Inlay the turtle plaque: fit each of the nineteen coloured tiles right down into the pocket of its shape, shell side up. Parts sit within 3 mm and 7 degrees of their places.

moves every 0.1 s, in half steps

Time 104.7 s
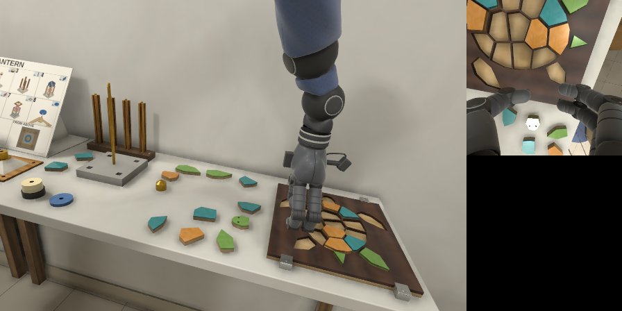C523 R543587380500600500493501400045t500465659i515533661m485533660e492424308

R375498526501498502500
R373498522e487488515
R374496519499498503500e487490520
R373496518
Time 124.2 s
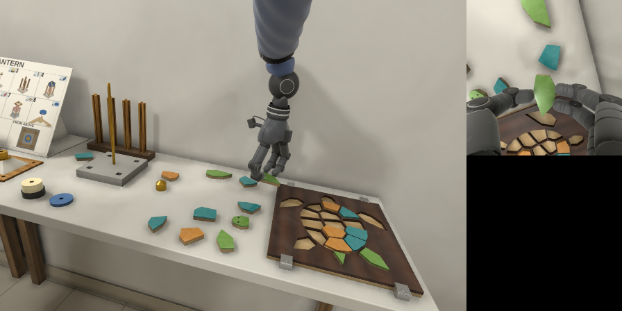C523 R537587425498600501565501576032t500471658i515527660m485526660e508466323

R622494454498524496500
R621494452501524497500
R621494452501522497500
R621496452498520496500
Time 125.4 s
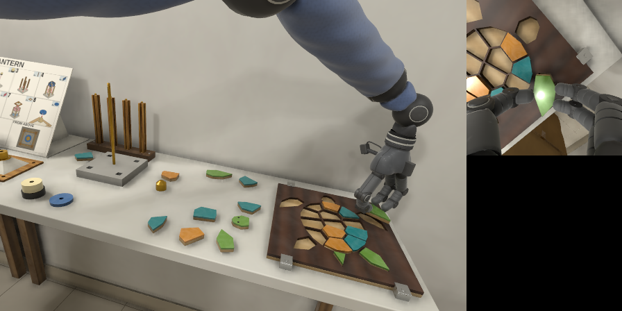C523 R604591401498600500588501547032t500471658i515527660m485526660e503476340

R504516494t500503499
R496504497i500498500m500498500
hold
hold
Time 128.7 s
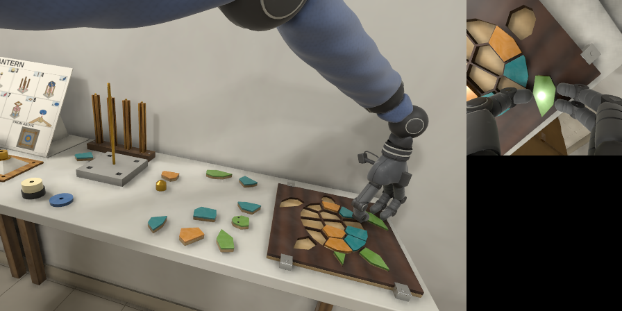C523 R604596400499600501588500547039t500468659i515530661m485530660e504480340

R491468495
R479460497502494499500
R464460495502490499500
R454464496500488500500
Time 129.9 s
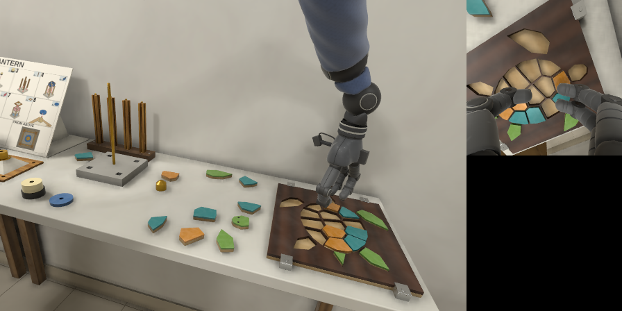C523 R572586401501600501568499573040t500468659i515530661m485531660e503451322

R386496498499464503500e487460482
R378496497499462503500e486462485
R377496498501462502500e485462492
R377498500501464502500
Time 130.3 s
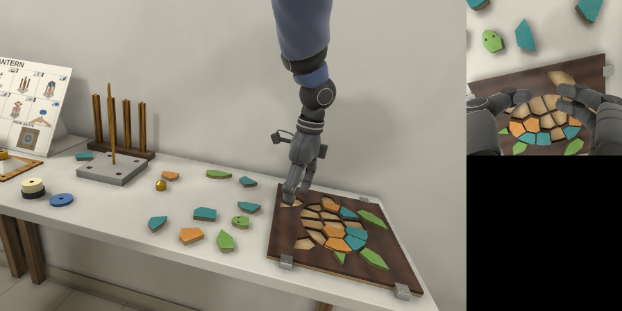C523 R546586401500600501545499589040t500468659i515530661m485531660e499439317

R383500502499466503500
R400506500499472503500
R420514499499480503500e496498511
R449518500501488502500
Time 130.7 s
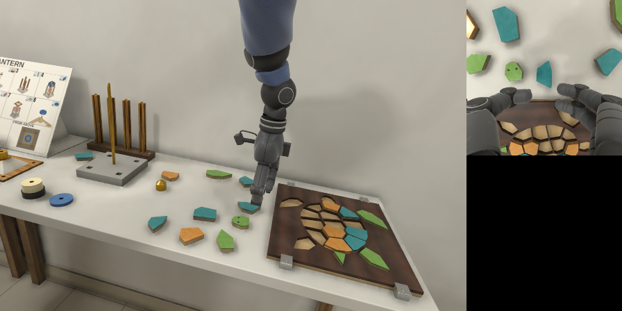C523 R527589402500600500527500596040t500468659i515530661m485531660e496434316

R471518501500492500500
R488512497
R496502497
R499496498501500502500
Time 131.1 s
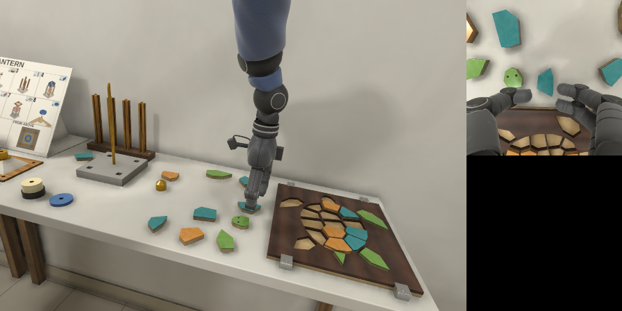C523 R525592402500600500525500597040t500468659i515530661m485531660e496435317

hold
hold
R499506498
R497516499
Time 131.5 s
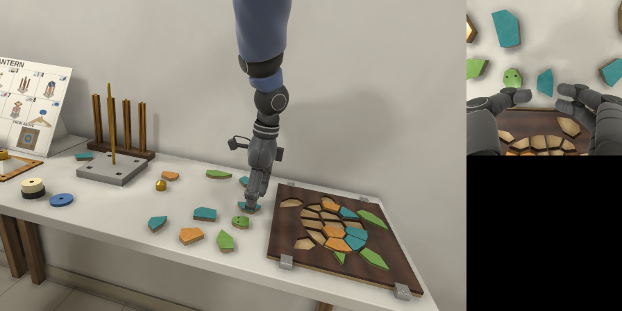C523 R525593402499600500525500597040t500468659i515530661m485531660e497436317

R497522499
R499522498
R499516498
R497510499
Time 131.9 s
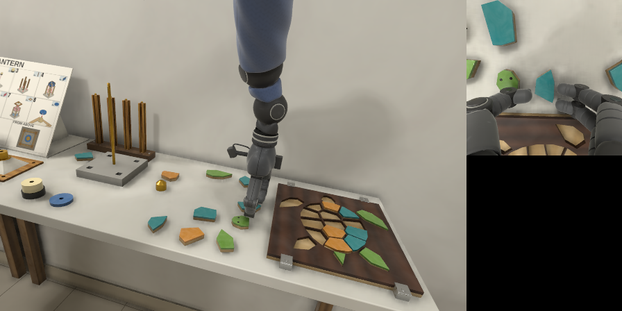C523 R525598402499600500525500597040t500468659i515530661m485531660e498439318

hold
hold
hold
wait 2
R499498498
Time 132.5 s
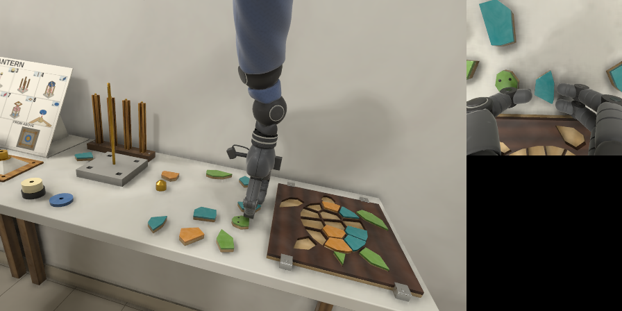C523 R525598402499600500525500597040t500468659i515530661m485531660e499440318

R501498497
hold
R499496498
R497496499
Rt500504500i500496500m500496500
Rt500506500i500494500m500495500
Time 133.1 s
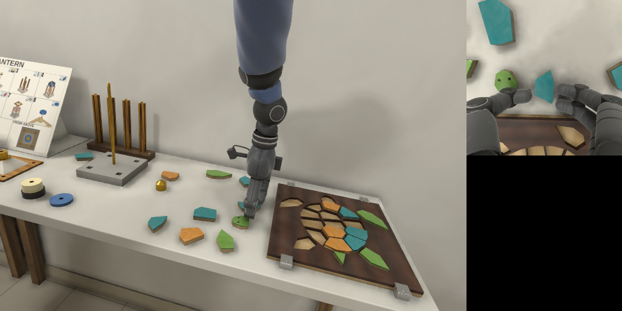C523 R525599403499600500525500597039t500469659i515530661m485530660e499440318

Rm500495500
Ri500494500m500495500
Rt500502500m500495500
Rt500502500m500495500
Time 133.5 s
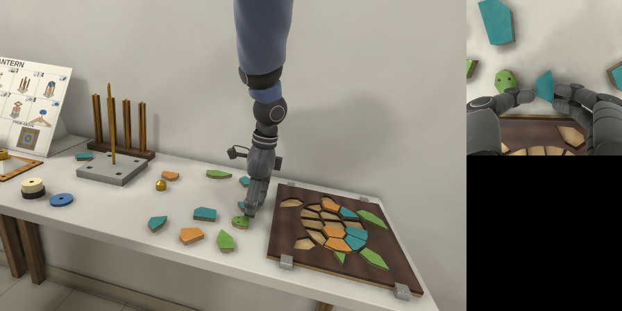C523 R525599403499600500525500597028t500474659i515524661m485525660e499440318

Rt500499499i500499499m500499499
Rt500501498i500498498m500498498
hold
Rt500504499i500496499m500497499
Rt500504499
hold
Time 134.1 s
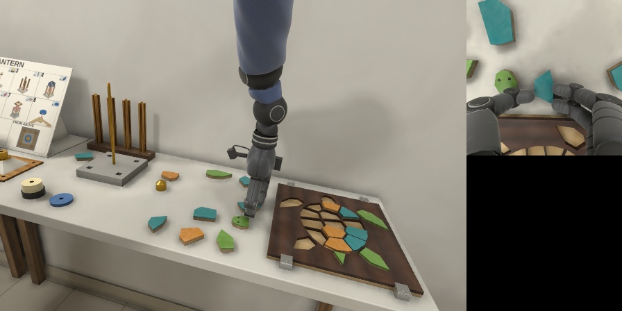C523 R525598402499600500525500597028t500473659i515522660m485524660e499440318

hold
R499482498i500497499e496498506
R501468497500494500500e491486504
R505456493500476500500e483474506
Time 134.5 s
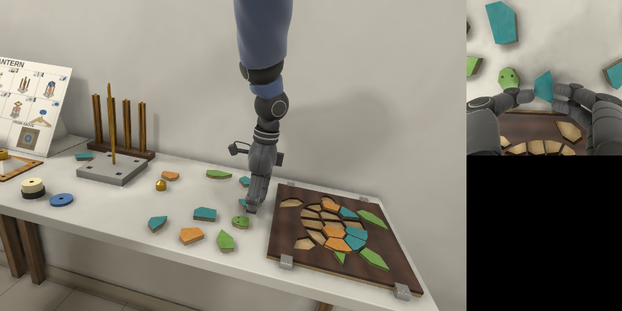C523 R526595402499600500521500598028t500473659i515522661m485524660e498438318

R515452486500454500500e478466509
R532458478500434500500e474466515
R544468472500422500500e474470519
R551482468500416500500e476478528
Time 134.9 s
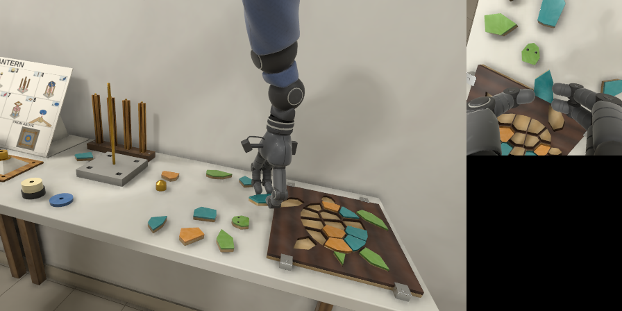C523 R532588398499600500479500598028t500473659i515522661m485524660e491428319

R553488467500414500500e479486530
R551490468500412500500e481492534
R549494469500412500500e484498537
R549494469501412497500e487502537
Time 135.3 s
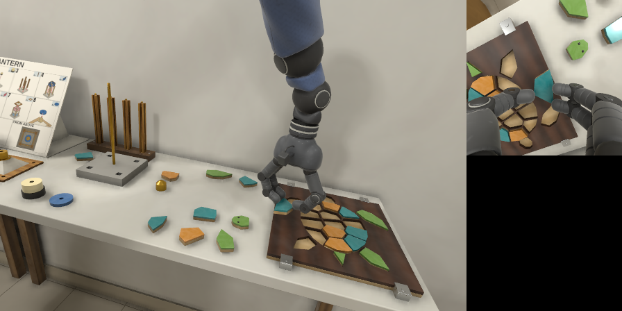C523 R545587391499600500419499558028t500473659i515522661m485524660e486424325

R549496467501412497500e489508537
R550500466500414500500e494516538
R553502467500418500500e499524538
R548508470502428499500e505528533
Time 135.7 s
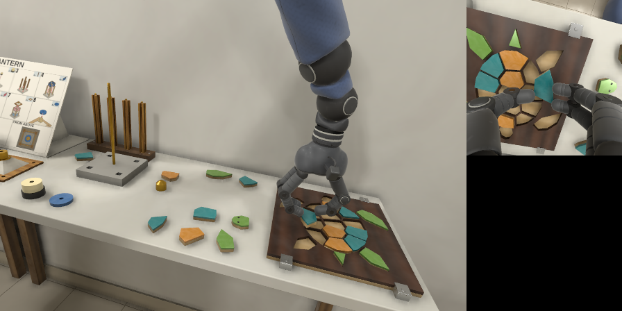C523 R556588385500600500400500500028t500473659i515522661m485524660e483424333

R539514474502442499500
R523518482502462499500
R509520491502480499500
R501512497
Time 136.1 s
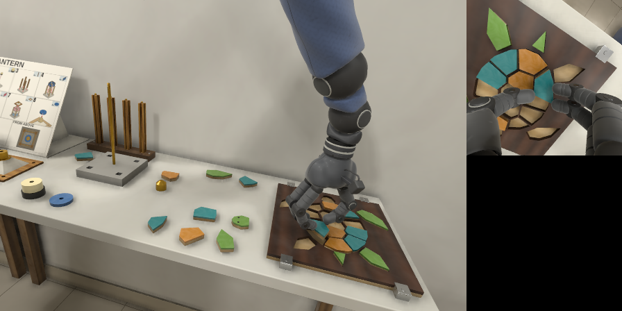C523 R561593382499600501403500475028t500473659i515522661m485524660e484428336

hold
R496496497499500498500
hold
R497496499500500500500
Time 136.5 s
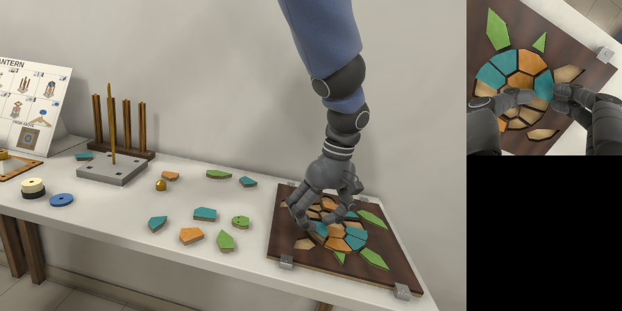C523 R560593382500600500403500475028t500473659i515522661m485524660e484428337

hold
R499498498
R499500498500498500500
R497504499
